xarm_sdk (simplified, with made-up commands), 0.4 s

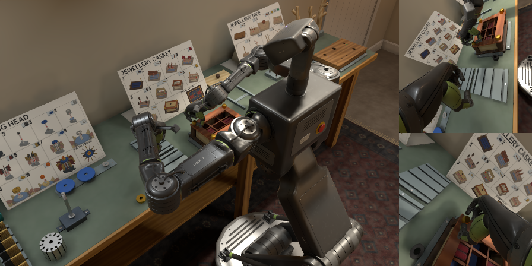R 431 90 81, 0 6 -100, 99 11 1, 14, tips 18 27 107, 18 66 108, 6 44 67, -10 41 58, -22 40 52. L 353 323 159, 0 -1 -100, -64 77 -1, 16, tips 17 -25 107, 18 -69 107, 6 -43 74, -10 -41 66, -21 -39 60. Base. Camera -510 877 1125, 56 -49 -67, -66 -75 -1
right.set_servo_cartesian([431.1, 89.8, 80.7, 179.5, -3.3, 96.1])
right.set_gripper_position(121)
right.move_thumb(17.8, 26.6, 106.8)
right.move_index(17.8, 66.3, 107.7)
right.move_middle(6.1, 44.2, 66.9)
right.move_ring(-9.7, 40.6, 58.2)
right.move_little(-21.9, 40.4, 52.0)
left.set_servo_cartesian([353.1, 323.1, 158.7, -179.6, -0.4, -140.5])
left.set_gripper_position(139)
left.move_thumb(17.4, -25.4, 106.7)
left.move_index(17.5, -68.9, 107.3)
left.move_middle(6.4, -43.3, 74.3)
left.move_ring(-9.6, -40.5, 66.4)
left.move_little(-20.8, -38.7, 59.8)
base.move(0.0, 0.0, 0.0)

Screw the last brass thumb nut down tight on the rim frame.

right.set_servo_cartesian([431.2, 90.1, 81.2, 177.0, -2.1, 141.2])
right.set_gripper_position(120)
right.move_thumb(17.7, 26.1, 106.8)
right.move_middle(6.1, 43.4, 73.7)
right.move_ring(-9.7, 40.2, 63.8)
right.move_little(-20.9, 39.4, 57.1)
left.set_servo_cartesian([353.4, 323.2, 158.8, -179.7, -0.3, -140.5])
left.set_gripper_position(141)
left.move_thumb(18.2, -24.8, 106.6)
left.move_index(17.5, -68.8, 107.3)
left.move_middle(6.4, -43.6, 73.9)
left.move_ring(-9.7, -40.6, 66.5)
left.move_little(-20.6, -38.6, 59.8)
base.move(-0.1, -0.1, 0.0)
